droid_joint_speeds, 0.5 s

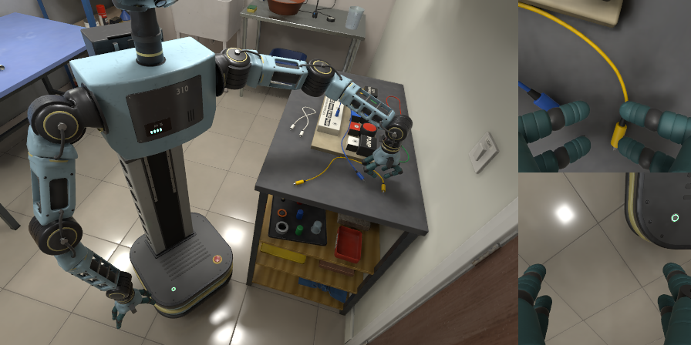R joints 18 30 -99 46 -137 19 146, 203 -291 449, 0 0 -100, 0 100 0, 112, tips 19 -66 131, 19 66 131, -19 66 131, -19 -66 131. L joints 75 67 -89 52 -91 72 31, 490 603 880, 5 8 -100, 69 72 9, 23, tips 19 20 109, 19 -20 109, -19 -20 109, -19 20 109. Torso joints 716. Base. Camera 721 -261 1612, -49 50 -72, 64 76 9

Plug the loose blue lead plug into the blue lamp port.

[0.00, 0.00, 0.00, 0.00, 0.00, 0.00, 0.00, 0.00, 0.000, 0.000, 0.000, 0.000, 0.000, 0.000, 0.000, 0.000, 0.000, 0.000, 0.000, 0.000, 0.03, 0.11, -0.02, 0.27, -0.03, 0.44, 1.10, 0.79, 0.000, 0.000, 0.000, 0.000, 0.000, 0.000, 0.000, 0.000, 0.000, 0.000, 0.000, 0.000, 0.000, 0.000, 0.000, 0.000]
